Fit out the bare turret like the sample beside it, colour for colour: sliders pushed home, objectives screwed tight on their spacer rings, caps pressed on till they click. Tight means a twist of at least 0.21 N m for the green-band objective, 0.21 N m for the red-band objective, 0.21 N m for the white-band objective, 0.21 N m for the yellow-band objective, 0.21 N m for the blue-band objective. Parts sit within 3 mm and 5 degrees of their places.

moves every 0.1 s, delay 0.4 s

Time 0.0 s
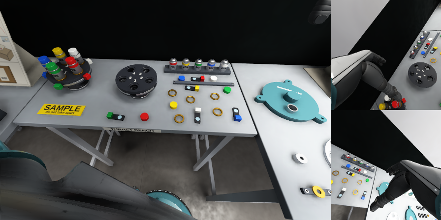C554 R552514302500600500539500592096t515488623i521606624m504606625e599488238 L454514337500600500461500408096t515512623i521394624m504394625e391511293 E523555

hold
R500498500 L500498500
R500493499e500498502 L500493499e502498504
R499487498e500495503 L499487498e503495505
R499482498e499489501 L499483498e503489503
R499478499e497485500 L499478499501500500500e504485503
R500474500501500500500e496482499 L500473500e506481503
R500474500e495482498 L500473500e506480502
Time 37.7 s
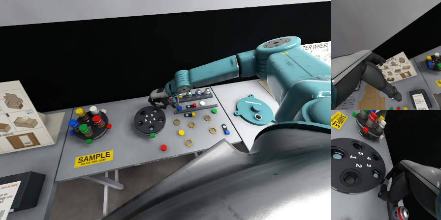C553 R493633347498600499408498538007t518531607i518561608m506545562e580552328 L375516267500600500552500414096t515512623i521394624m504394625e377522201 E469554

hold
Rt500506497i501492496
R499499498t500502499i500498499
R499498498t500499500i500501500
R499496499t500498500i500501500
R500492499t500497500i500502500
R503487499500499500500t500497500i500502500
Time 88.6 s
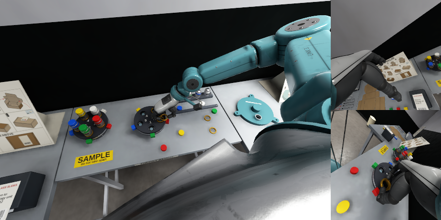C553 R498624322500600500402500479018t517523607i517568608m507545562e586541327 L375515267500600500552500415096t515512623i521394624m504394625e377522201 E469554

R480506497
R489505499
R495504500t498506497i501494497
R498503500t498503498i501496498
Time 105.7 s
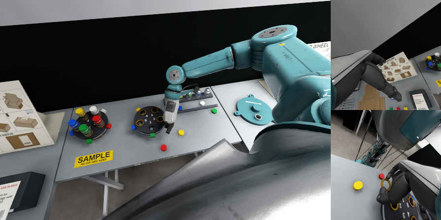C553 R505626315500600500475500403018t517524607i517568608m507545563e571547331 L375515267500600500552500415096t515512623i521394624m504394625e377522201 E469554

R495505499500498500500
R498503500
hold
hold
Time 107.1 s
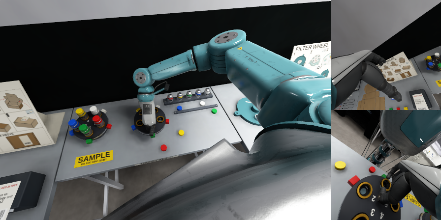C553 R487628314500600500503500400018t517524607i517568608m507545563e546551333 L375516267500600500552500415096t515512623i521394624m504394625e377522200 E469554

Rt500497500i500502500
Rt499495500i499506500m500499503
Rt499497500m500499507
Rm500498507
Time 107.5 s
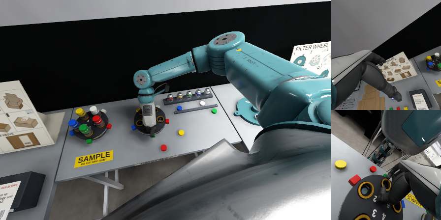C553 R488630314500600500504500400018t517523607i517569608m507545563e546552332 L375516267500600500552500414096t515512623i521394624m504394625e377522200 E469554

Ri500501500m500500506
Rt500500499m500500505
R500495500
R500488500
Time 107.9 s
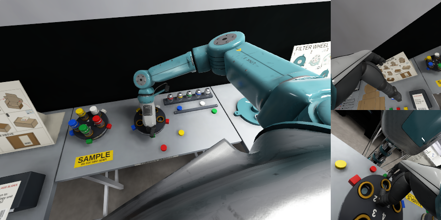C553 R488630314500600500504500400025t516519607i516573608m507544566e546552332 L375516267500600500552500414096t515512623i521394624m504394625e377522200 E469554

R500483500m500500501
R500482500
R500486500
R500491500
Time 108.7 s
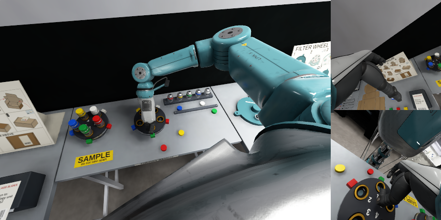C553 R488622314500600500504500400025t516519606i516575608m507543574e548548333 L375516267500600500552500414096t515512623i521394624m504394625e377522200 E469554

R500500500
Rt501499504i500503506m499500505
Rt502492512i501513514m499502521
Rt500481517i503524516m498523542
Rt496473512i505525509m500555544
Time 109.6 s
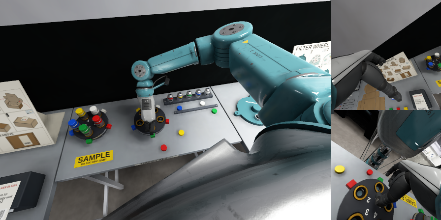C553 R488621314500600500504500400042t518511618i517589622m505546597e548546333 L375515267500600500552500414096t515512623i521394624m504394625e377522201 E469554

Rt499499500m500505499
R500499501500501500500t499503501i500497501m500499499
R502497506500506500500t500508501i500491501m500492500
R505495513500513500500t500513501i500488501m500488500
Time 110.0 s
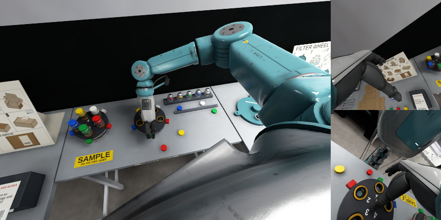C553 R488621314500600500504500400096t516488623i523605625m506603626e548546333 L375515267500600500552500414096t515512623i521394624m504394625e377522201 E469554

R510495523500524500500t500512500i500490499m500488500
R514497533500534500500t500511500i500491499m500488500
R516499538500539500500t500512500i500490500m500488500e540496497
R517501540500541500500t500514500i501487500m500488500e538495495
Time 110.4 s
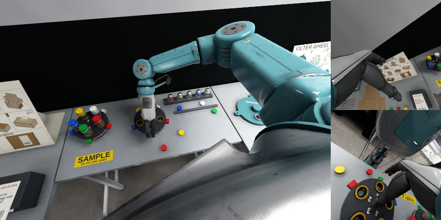C553 R488620316500600500497500400091t515494624i523598626m506601625e549546334 L375515267500600500552500415096t515512623i521394624m504394625e377522201 E469554

R516503540500542500500t500512500i501488500m500488500e536497493
R516504540500542500500t500501500i500499500m500499500e533498492
R517505540500541500500t500506499i499498500m500497499e530497491
R516505540501541501500t500502500i500497500m500496500e525496492
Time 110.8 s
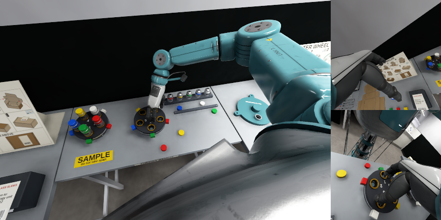C553 R494619330500600500449500414062t515509625i523585625m506585625e563545333 L375515267500600500552500414096t515512623i521394624m504394625e377522200 E469554

R516506540501541500500t500503500i500495500m500495500
R516507539500540500500t500501500i500499500m501500500
R514507535500535500500t500508499i500496499m500497499
R511508528501529500500t500501500i500499500m500499500
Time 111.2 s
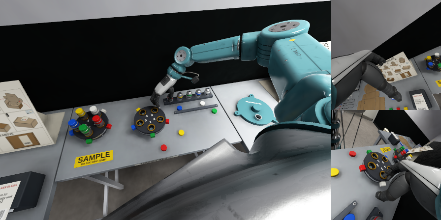C553 R501621347501600499408500461047t515517624i523578625m506579625e577544330 L375515267500600500552500414096t515512623i521394624m504394625e377522200 E469554

R507507519501520500500t500505500i500496500m500496500e498493501
R504505511501511500500t500497501i500501501m500500501e496494502
R502504505501505500500i500501500
R501504502500502500500t500497500
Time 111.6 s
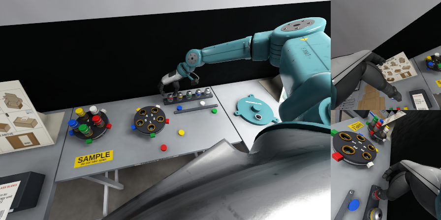C553 R508624363501600499401501515038t515522624i524574625m506575625e584542328 L375515267500600500552500414096t515512623i521394624m504394625e377522201 E469554

hold
hold
hold
hold
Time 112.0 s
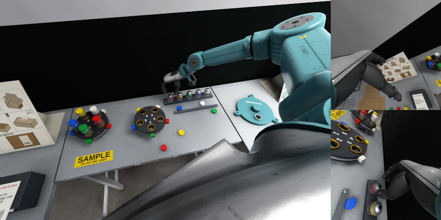C553 R509626367500600500405500531038t515520625i524574625m506574625e583540328 L375515267500600500552500415096t515512623i521394624m504394625e377522201 E469554

hold
R500508500
R500517500501500500500t500503500i500497500m500497500
R500520500t500505500i500495500m500495500
R500519500t500505500m500494500
R500512500t500505500i500495500m500494500
Rt500504500i500495500m500494500
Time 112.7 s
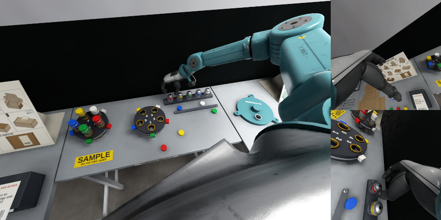C553 R509628367500600500405500531039t515519624i524574625m506574626e583541328 L375515267500600500552500414096t515512623i521394624m504394625e377522201 E469554

Rt500499500i500495500m500494500
Rt499500500i500499500m500499499
Rt500509498i499497499m500496498
Rt501518495i499495498m500494497
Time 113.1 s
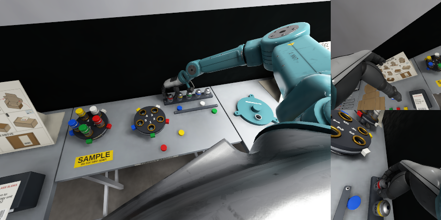C553 R509635367500600500405500531029t515524624i524569625m506568626e581546329 L375515267500600500552500415096t515512623i521394624m504394625e377522201 E469554

Rt502523493i499491497m500490496
Rt502521494
Ri499490497m499489496
hold
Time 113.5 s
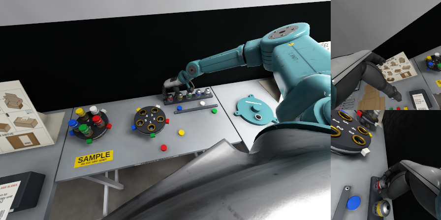C553 R509635368500600501405500531028t515523625i524566626m506566626e581546329 L375515267500600500552500414096t515512623i521394624m504394625e377522201 E469554

R500498499
R500489500
R500479499500498500500
R498474493500486500500
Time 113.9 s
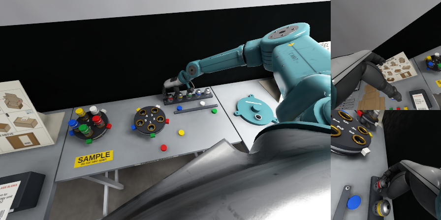C553 R509635367500600501405500531024t515527624i524566625m507566625e581546329 L375515267500600500552500415096t515512623i521394624m504394625e377522201 E469554

R495474487500472500500e503501499
R494479483500463500500e495504502
R493483481499460500500e489505504
R493486480499458500500e481505507
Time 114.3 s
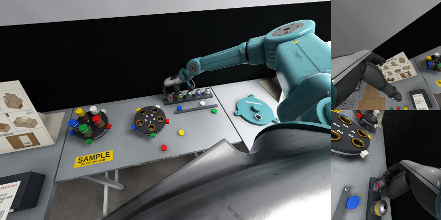C553 R509632367500600501405500530024t515526624i524566625m506565625e582543328 L375515267500600500552500415096t515512623i521394624m504394625e377522200 E469554

R494488480500458500500e478503508
R493489480500458500500e473501509
R493490481499458500500e470500508
R493490481499458500500e467499508
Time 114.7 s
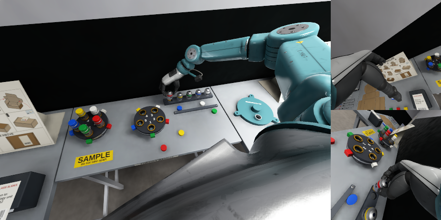C553 R507622360500600501402500481024t516526624i524566625m506565625e582544328 L375515267500600500552500415096t515512623i521394624m504394625e377522200 E469554

R493491480500458499500e466498507
R493492480500458499500e467497505
R494492480500458500500e468497504
R494493480500458500500e471496502
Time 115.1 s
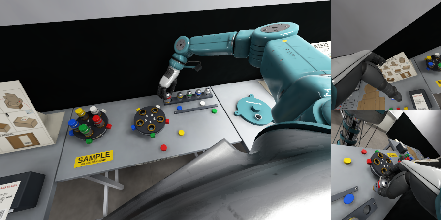C553 R505617352499600500432500427024t516526624i524566625m506565625e571545332 L375515267500600500552500415096t515512623i521394624m504394625e377522201 E469554

R494494480500458499500e470495501
R494495480500458499500e472495500
R493495481500458500500e474494499
R493496480500458500500e476495498
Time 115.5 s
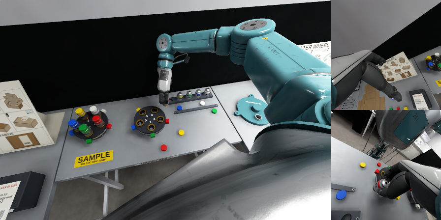C553 R502613343499600500488500401024t516526624i524566625m506565625e558544334 L375515267500600500552500415096t515512623i521394624m504394625e377522200 E469554

R494498480501459499500e479495497
R495500481501460499500e480495497
R495502483500463500500e482496497
R496505487499474500500
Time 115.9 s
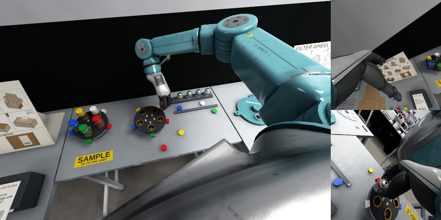C553 R500611336499600499542500409024t515526624i524566625m506565625e547542334 L375515267500600500552500415096t515512623i521394624m504394625e377522201 E469554

R498506492500485500500
R499505497500493500500
R499503499
hold
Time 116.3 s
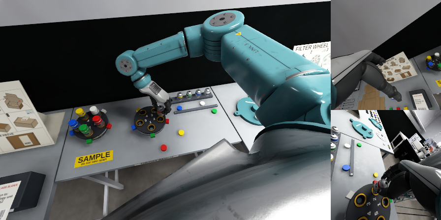C553 R497611328500600500587500450024t515526624i524566625m506565625e538540333 L375516267500600500552500415096t515512623i521394624m504394625e377522200 E469554

hold
hold
hold
hold
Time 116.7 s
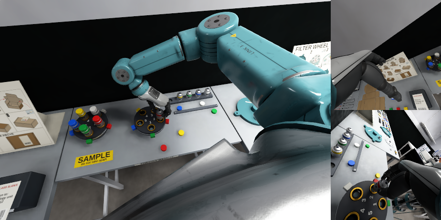C553 R496614325500600500595500469024t515526624i524566625m506565625e536541332 L375516267500600500552500415096t515512623i521394624m504394625e377522200 E469554

R501501500
R501503500
R501505500
R500505500500499500500
R500505500
R500506499
R500506500
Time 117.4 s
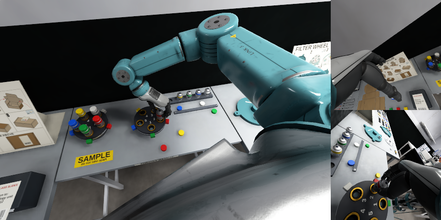C553 R496614325500600500595500469024t516526624i524566625m506565625e536542332 L375516267500600500552500415096t515512623i521394624m504394625e377522200 E469554

R500505500
R500504500
hold
R500499500
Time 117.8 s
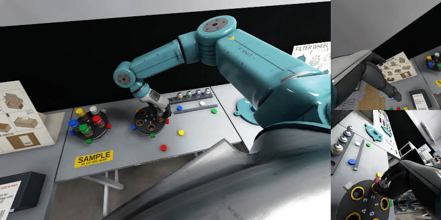C553 R496617325500600500595500470024t516526624i524566625m506565625e536543332 L375516267500600500552500415096t515512623i521394624m504394625e377522200 E469554

hold
R500500500
hold
hold
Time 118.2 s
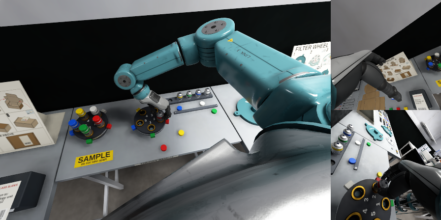C553 R496618325500600500595500469024t516526624i524566625m506565625e535544332 L375516267500600500552500414096t515512623i521394624m504394625e377522200 E469554

hold
R500500500500515500500
R500500500500532500500
R500500500500546500500
R500501500500554500500e527505504
R500501500500558500500
R500500500500559500500e543502502
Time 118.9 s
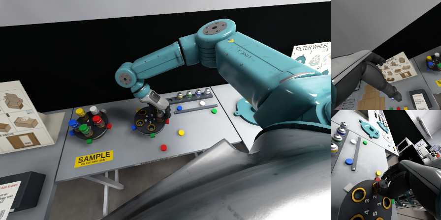C553 R496618325500600500592500462024t515526624i524566625m506565625e536545332 L375516267500600500552500415096t515512623i521394624m504394625e377522200 E469554

R501500500500560501500
R501500500500560501500e552498497
R501500500500559500500
R500500500500558500500
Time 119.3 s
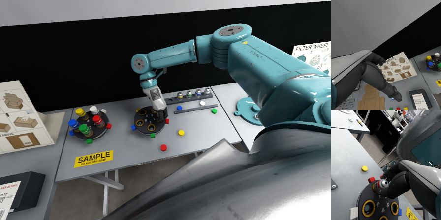C553 R496618325500600500540500408024t515526624i524565625m506565625e547547333 L375516267500600500552500414096t515512623i521394624m504394625e377522200 E469554

R500500500500552501500e542492489
R501500500500546501500e530486491
R501501500500542500500
R501500500500537500500
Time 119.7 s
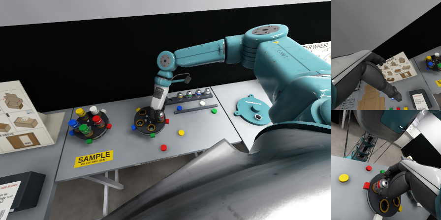C553 R496618325501600500445501417024t515526624i524565625m506565625e568547332 L375516267500600500552500414096t515512623i521394624m504394625e377522200 E469554

R501500499500532501500
R501500498500530501500e512509493
R500501498500532500500e513524491
R500501498500538499500e511534490
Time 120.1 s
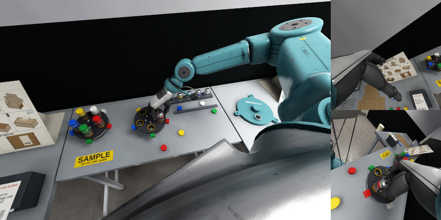C553 R496619325501600500407501464024t515527624i524565625m506565625e582542328 L375516267500600500552500414096t515512623i521394624m504394625e377522201 E469554

R500500499501542500500e505539490
R500500499501547500500
R500500500500554500500t504519494m500490496
R500500500501552500500t502509498i499495499m500495498
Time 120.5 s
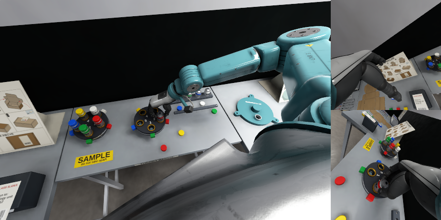C553 R496619325500600499402501518024t514527624i524565625m506565625e588545325 L375516267500600500552500414096t515512623i521394624m504394625e377522200 E469554

R500500499501544500500t499500500i499500500m499500500
R500499499501520500500t499499500i500501500m500501500
R500497499501489499500t499499500i500502500m500502500
R500497499500464499500t500498500i500502500m500502500
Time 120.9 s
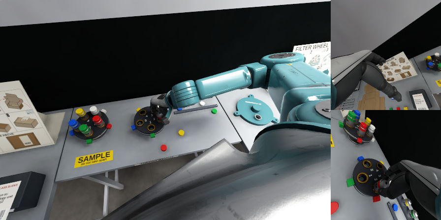C553 R496619325500600499439501579024t515527624i524565625m506565625e585560324 L375516267500600500552500415096t515512623i521394624m504394625e377522200 E469554

R500498500500449500500t500497500i500503500m500503500
R501500500500446500500t501495500i500505500m500506500e530469495
R500500500500451500500t501497500i500504500e515465502
R499499500500456501500m501503499e500462508
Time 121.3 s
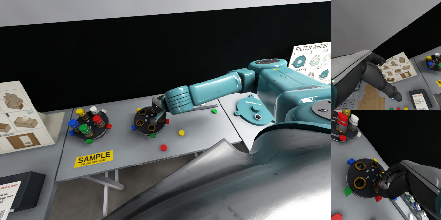C553 R496618325500600500448500585028t514525624i524568625m506568626e579565324 L375516267500600500552500414096t515512623i521394624m504394625e377522200 E469554

R500499501500460501500e493467509
R501499502500464500500e488475509
R500500501500467500500
R499500501500466500500
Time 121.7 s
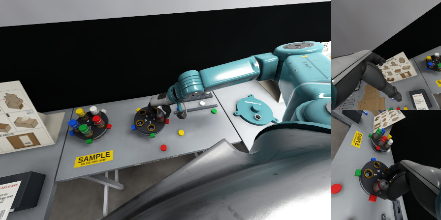C553 R497618325501600500406501535037t514521624i524572625m506573626e589553323 L375516267500600500552500414096t515512623i521394624m504394625e376522200 E469554

R499500500500462500500
R500499499499458500500
R500500499499454500500
R499500500500448500500e459507511
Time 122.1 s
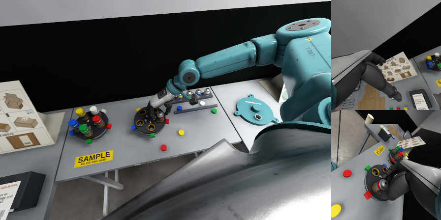C553 R497618325500600501403501476038t515521624i524573625m506574625e586542327 L375516267500600500552500415096t515512623i521394624m504394625e377522200 E469554

R499500500500442500500
R499500500500440500500e446501508
R500501499501440499500
R500500500502440499500
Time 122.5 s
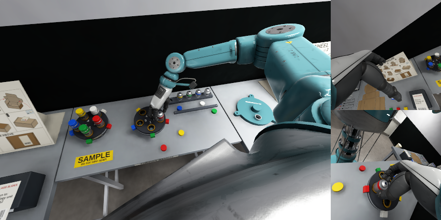C553 R497618325500600500437500422038t515521624i524573625m506574625e576546330 L375516267500600500552500415096t515512623i521394624m504394625e377522200 E469554

R500500500501440499500e455496498
R500500501501440499500
R500501501502445499500t501505500i500496500m500496500e470492496
R501503500502454500500
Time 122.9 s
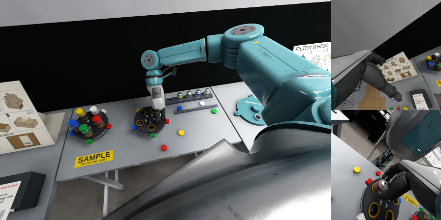C553 R496618325499600499521500402038t515521624i524573625m506574625e555547333 L375516267500600500552500415096t515512623i521394624m504394625e377522200 E469554

R501503501501474500500t500505500i500496500
R500502501500505499500t500504500i500496500m500496500
R500501500500532499500t500499500i500496500m500496500
R501501500501549500500i500496500e521504504
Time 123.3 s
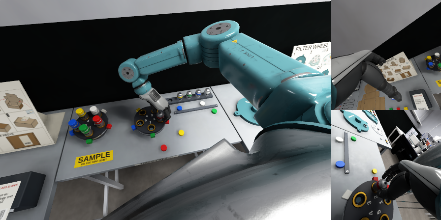C553 R496618325500600499582500442036t515521624i524572625m506573625e539545332 L375516267500600500552500415096t515512623i521394624m504394625e377522200 E469554

R501500500500557501500i499501500m500496501
R500500501500559501500m500496501
R500500501500559500500t501505499i499497499m500499499e544502501
R500500501500560500500t501513497i499493498m500496497
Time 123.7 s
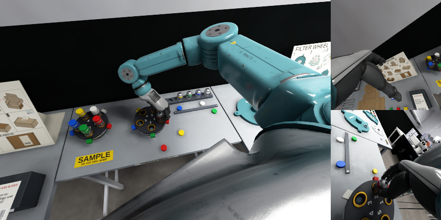C553 R496619325500600500576500436028t514524624i524567625m506567625e538546332 L375516267500600500552500415096t515512623i521394624m504394625e377522200 E469554

R500500500500560501500t502520495i499489498m499492496e553497495
R500500500500560501500t502520494i499489497m499491496
R500499500500556501500t502519495e546492490
R500500500500549501500m500491497
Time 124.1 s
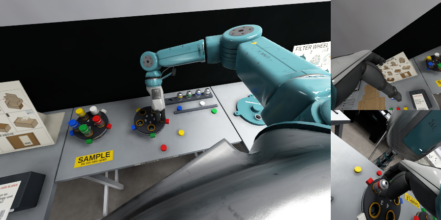C553 R496619325501600501499501400027t515524624i523567625m507567626e554548334 L375516267500600500552500414096t515512623i521394624m504394625e377522200 E469554

R500500501500545501500t503519495e529486491
R501500501500540501500
R501500500500535501500
R500500499500532501500e513501494
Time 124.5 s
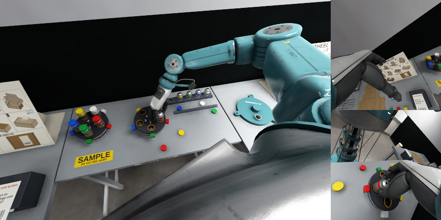C553 R496619325501600501424501435024t514526624i524565625m506566625e575546331 L375516267500600500552500415096t515512623i521394624m504394625e377522200 E469554

R500500499500531501500e514515492
R500500498500534500500e514529490
R500500499500539500500e509537489
R500500499501543500500e500538492
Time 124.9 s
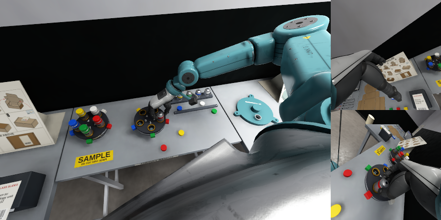C553 R497619325501600500402501481024t514527624i524566625m506566625e584541328 L375516267500600500552500414096t515512623i521394624m504394625e377522200 E469554

R500500500501550500500
R500500500501555500500t503514497i498492498m500493498
R500499500501550501500t501505499i499497499m500497499
R500499499501537500500t499500500i500501500m500501500
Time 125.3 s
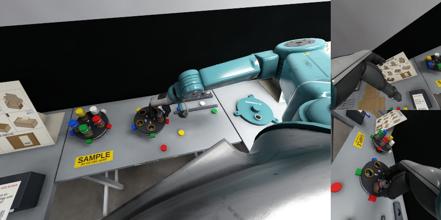C553 R496619325501600499405501531024t514527624i524565625m506566625e589551324 L375516267500600500552500415096t515512623i521394624m504394625e377522200 E469554

R500498499500507499500t500499500i500501500m500501500
R500496500500478499500t500498500i500502500m500502500
R501497500500457500500t500498500i500502500m500502500
R501499499500446500500t500496500i500505500m500505500e536470493
